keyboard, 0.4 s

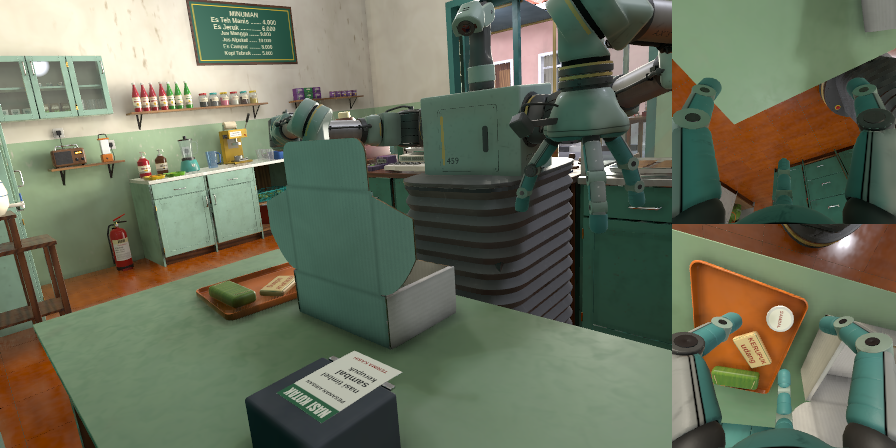R -50 235 977, 0 100 0, 40 0 -92, 93, tips 0 -60 146, 45 26 146, -45 26 146. L 310 146 590, 0 100 0, -68 0 73, 142, tips 0 82 147, 71 -41 147, -71 -41 147. Base. Camera 350, -2 22 97, 99 11 0

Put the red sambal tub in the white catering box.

R> a3 f25 w1 e1 x14 thumb 0 2 1 index -4 -2 0 middle 4 -2 0
